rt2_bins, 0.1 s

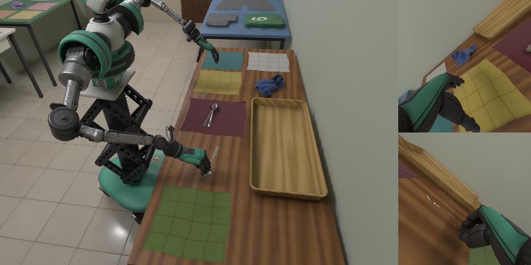R 528 -383 840, 30 3 -95, 95 9 31, 0, tips 16 39 124, 20 54 125, 4 50 125, -12 50 122, -27 50 109. L 424 399 922, 0 0 -100, -100 -1 0, 96, tips 15 12 123, 21 -106 124, 4 -106 125, -13 -107 122, -28 -104 102. Base. Camera 669 -1104 1680, -15 73 -66, 98 18 -3

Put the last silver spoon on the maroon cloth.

0 128 132 128 128 127 129 255 128 128 128 128 128 128 128 128 128 128 128 128 128 128 128 128 128 128 128 128 128 0 128 128 128 128 128 128 128 128 128 128 128 128 128 128 128 128 128 128
